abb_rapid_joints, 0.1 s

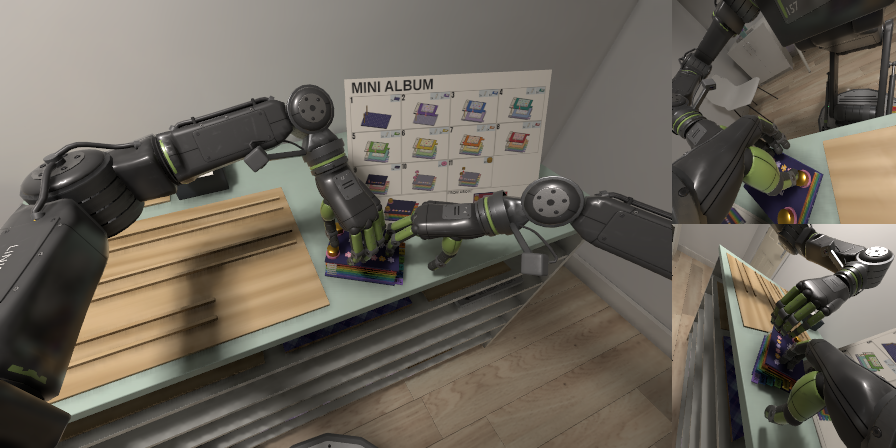R joints 77 56 -83 109 112 -44 -40, 440 -97 850, 7 26 -96, 18 95 27, 66, tips 15 6 124, 24 87 125, 7 86 125, -10 40 66, -21 39 59. L joints 87 24 -81 83 122 -87 -72, 415 25 884, -3 1 -100, 68 73 -1, 32, tips 15 -23 124, 21 -70 125, 4 -70 126, -13 -70 122, -28 -73 109. Torso joints 298. Base. Head 6 46. Camera 99 7 1269, 70 7 -72, 10 -100 0
T_ROB_R: MoveAbsJ [77.3,55.8,-82.6,109.1,111.6,-43.6,-39.7], vmax, fine, tool0;
T_ROB_R: g_MoveTo 66.2;
T_ROB_R: Set_thumb [15.2,5.8,124.4];
T_ROB_R: Set_index [24.2,87.4,125.3];
T_ROB_R: Set_middle [6.6,86.4,125.3];
T_ROB_R: Set_ring [-9.7,40.1,65.7];
T_ROB_R: Set_little [-21.1,38.8,59.5];
T_ROB_L: MoveAbsJ [86.6,23.8,-81.0,83.5,122.4,-87.1,-71.5], vmax, fine, tool0;
T_ROB_L: g_MoveTo 31.9;
T_ROB_L: Set_thumb [15.5,-23.1,124.3];
T_ROB_L: Set_index [21.1,-69.9,125.1];
T_ROB_L: Set_middle [4.1,-70.2,125.6];
T_ROB_L: Set_ring [-12.6,-70.3,121.6];
T_ROB_L: Set_little [-27.8,-72.5,109.4];
Set_torso [298.3];
Set_base [0.0,0.0,0.0];
Set_head [5.7,45.8];

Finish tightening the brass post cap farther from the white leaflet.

T_ROB_R: MoveAbsJ [77.4,54.6,-84.6,108.2,109.3,-45.1,-37.9], vmax, fine, tool0;
T_ROB_R: g_MoveTo 51.3;
T_ROB_R: Set_thumb [15.2,5.8,124.5];
T_ROB_R: Set_index [24.3,87.3,125.3];
T_ROB_R: Set_middle [5.6,75.4,127.3];
T_ROB_R: Set_ring [-9.8,40.3,65.5];
T_ROB_R: Set_little [-20.8,38.8,59.5];
T_ROB_L: MoveAbsJ [86.3,26.5,-80.7,86.3,121.2,-82.5,-64.3], vmax, fine, tool0;
T_ROB_L: g_MoveTo 32.0;
T_ROB_L: Set_thumb [15.3,-23.4,124.2];
T_ROB_L: Set_index [21.0,-69.9,125.1];
T_ROB_L: Set_ring [-12.6,-70.5,121.7];
T_ROB_L: Set_little [-27.7,-72.6,108.7];
Set_base [-0.2,-0.2,0.0];
